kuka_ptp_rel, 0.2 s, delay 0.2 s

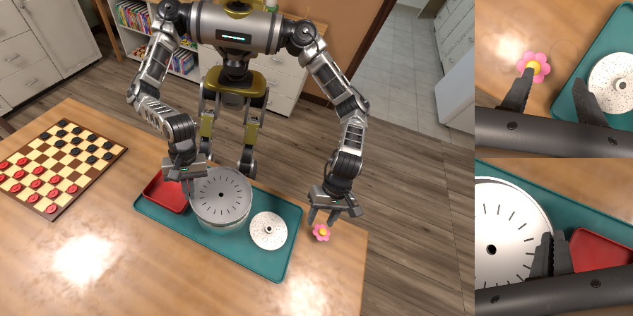R joints 60 9 -49 77 -141 93 26, 577 -34 149, 35 13 -93, 34 -94 0, 3. L joints 49 48 -42 82 -127 81 25, 566 362 104, 36 3 -93, 9 -100 0, 50. Torso joints 377. Base. Camera 834 99 724, -58 -3 -81, -16 98 8

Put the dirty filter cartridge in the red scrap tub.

R: PTP_REL {A1 -0.25, A2 4.16, A3 1.79, A4 0.31, A5 0.86, A6 -0.17, A7 0.17}
R: GRIP(0.0)
L: PTP_REL {A1 2.29, A2 -3.39, A3 -1.64, A4 3.50, A5 -0.45, A6 3.53, A7 2.05}
